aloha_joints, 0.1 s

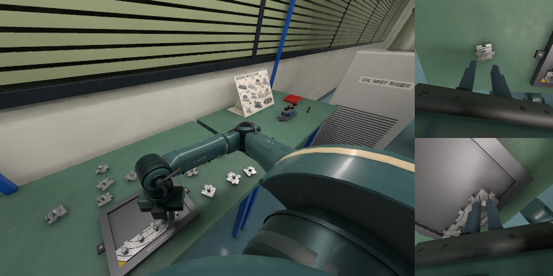R joints 67 35 -81 125 -108 97 126, 328 -95 49, 0 0 -100, -62 -78 0, 13. L joints 117 57 -125 119 -82 73 46, 395 253 110, 0 -1 -100, -17 -99 1, 28. Torso joints 404. Base. Camera 96 -56 497, 62 -52 -59, -64 -77 0
[2.042, 1.001, -2.174, 2.068, -1.436, 1.279, 0.805, 0.26, 1.175, 0.616, -1.422, 2.183, -1.885, 1.685, 2.197, 0.12, 0.404, 0.000, 0.000, 0.000]

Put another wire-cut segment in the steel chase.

[2.042, 1.001, -2.174, 2.069, -1.436, 1.279, 0.805, 0.26, 1.167, 0.616, -1.429, 2.179, -1.897, 1.678, 2.195, 0.00, 0.404, 0.000, 0.000, 0.000]
